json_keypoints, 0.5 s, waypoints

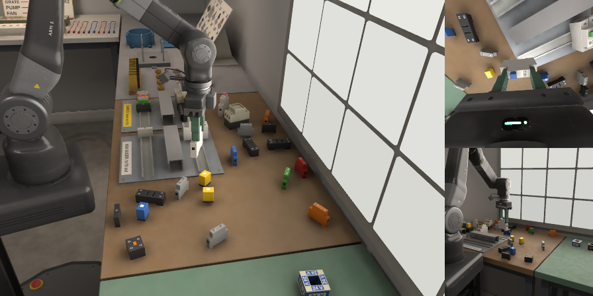R 461 -129 991, 0 0 -100, 57 82 -1, 44. Base. Camera 135 -936 1494, 37 76 -54, 90 -43 3
{"arm": {"points": [461.2, -128.1, 1111.0, 442.6, -155.0, 991.2, 479.0, -102.3, 990.8]}, "base": [0.0, 0.0, 0.000]}

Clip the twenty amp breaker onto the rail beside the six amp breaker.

{"arm": {"points": [491.1, -47.6, 1104.2, 464.9, -55.7, 984.3, 516.5, -39.7, 984.1]}, "base": [-0.1, 0.0, 0.000]}
